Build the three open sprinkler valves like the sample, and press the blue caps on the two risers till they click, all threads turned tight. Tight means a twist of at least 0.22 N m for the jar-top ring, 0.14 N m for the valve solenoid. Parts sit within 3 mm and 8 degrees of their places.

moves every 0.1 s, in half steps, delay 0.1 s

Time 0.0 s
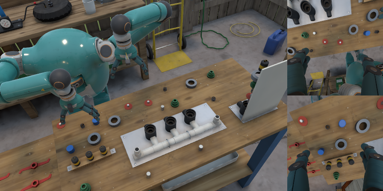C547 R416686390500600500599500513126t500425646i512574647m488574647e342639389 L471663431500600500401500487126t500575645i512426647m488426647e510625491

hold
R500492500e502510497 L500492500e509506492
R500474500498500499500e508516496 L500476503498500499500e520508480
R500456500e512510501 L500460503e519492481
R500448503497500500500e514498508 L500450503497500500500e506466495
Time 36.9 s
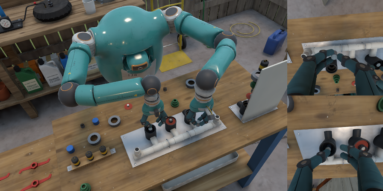C547 R494700389500600500593500536024t500479645i512520647m488521646e420647390 L539691389500600500403500476007t500513645i512490646m488488647e578644452

L486506593
L489514565502500501500
L490518539
L493518517
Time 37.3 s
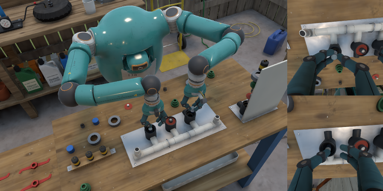C547 R494700389500600500593500536024t500479645i512520647m488520646e419647390 L537693404500600500403500476007t500513645i512490646m488488647e586645460

L498516506
L500512500
L500508500
hold
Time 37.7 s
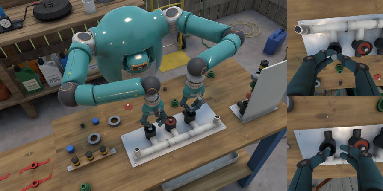C547 R494700389500600500593500536024t500479645i512520647m488520646e419647390 L536696405500600500403500476007t500513645i512490646m488488647e586647460

hold
hold
R502506501 L500512500
R502510501 L499524502
R500516500 L499528502
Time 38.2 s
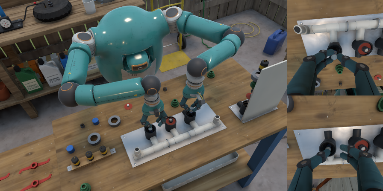C547 R494701389500600500593500536024t500479645i512520647m488520646e420648390 L536698405500600500403500476007t500513645i512490646m488488647e586648460

R499516498 L500522500
R499516498 L500520500
R499516498 L500518500
R498514499t500499501 L500514500
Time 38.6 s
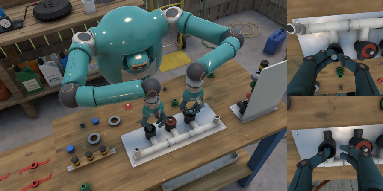C547 R494703389500600500593500536023t500480645i512520647m488520646e419649390 L536703405500600500403500476007t500513645i512490646m488488647e586651460

R498510499 L500508500
Rt500498501 L501506498
R501506498 L501504498
hold
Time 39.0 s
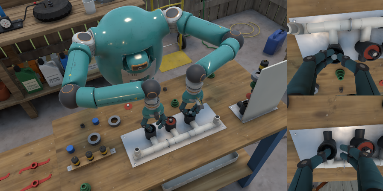C547 R494705389500600500593500536023t500480645i512520647m488520646e419650390 L536704405500600500403500476006t500513645i512490646m488489646e586651460

Rt500497501
hold
R498502499 Lt500493497i500505499m500506498
R498494499 Lt500497499i500502499m500502499
R498486499 Lt500501500i500499500m500499500
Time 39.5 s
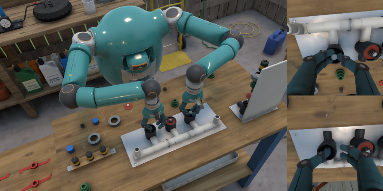C547 R493704389499600500593500536025t500478646i512520647m488520646e419650390 L536704405500600500403500476006t500513645i512490646m488489646e586651460

R500478500e500480500 Lt500502500i500498500m500498500
R500474506t500501500 Lt500504500i500496500m500496500e501492502
R496476530 L502498499t500506500i500495500m500495500
R492480562 L502494499t500510501i500490501m500491501
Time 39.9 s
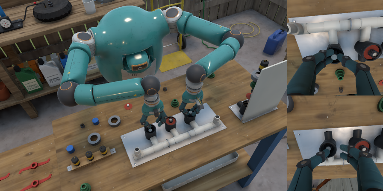C547 R493699392500600500593500536025t500478646i512520647m488520646e419646390 L536704405500600500403500476008t500514644i512489646m488488646e586650460

R489486598 L502488499t500511502i500488501m500490501
R484492624 L506480500t500512502i500486501m500488501
R483504636 L523484506t500510502i500489501m500494501
R482516632 L539490510t500501500i500497500m500499500
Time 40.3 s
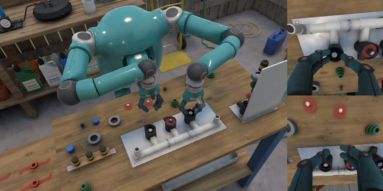C547 R490698417500600499593500536024t500479646i512520647m488520646e421645390 L538701405500600500403500476031t500525646i512477646m488477647e587648462

R486534608 L531498508t500497500i500502500m500502500
R489550582e532526502 L512502503t500495500i500504500m500503500
R494550546 Li500504500
R497540518
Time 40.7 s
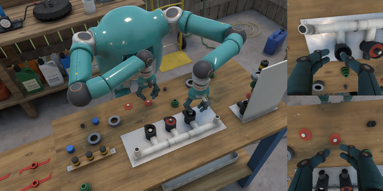C547 R488707435500600499593501536024t500479646i512520647m488520646e428650390 L542701406500600501403500476026t500522646i512479646m488479647e590648464

R501524504
R499512502
R500504500
hold
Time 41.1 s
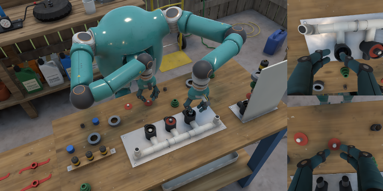C547 R487710435500600500593500536024t500479646i512520647m488520646e428653391 L542701406500600500403500476024t500521646i512480646m488480647e589648464

hold
R493502504t500505500i500495500m500496501 L502504501
R487506509 L502508501
R490512508 L500512500
R496520501t500504499i500497499m500498499 L498516499
